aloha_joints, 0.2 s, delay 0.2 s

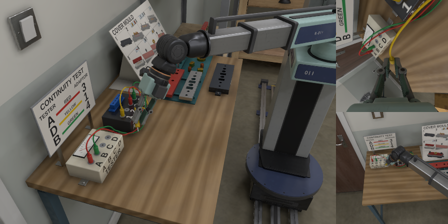R joints 45 94 143 138 6 -62 -90, 669 -597 131, 44 -31 -84, -57 63 -53, 13. Torso joints 627. Base. Camera 1261 -314 661, -75 -24 -61, -30 95 -1
[0.792, 1.646, 0.143, 0.138, 0.104, -1.087, -1.577, 0.13, 0.627, 0.000, 0.000, 0.000]

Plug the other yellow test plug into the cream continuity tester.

[0.686, 1.657, 0.157, 0.151, -0.440, -1.059, -1.869, 0.00, 0.627, 0.000, 0.000, 0.000]
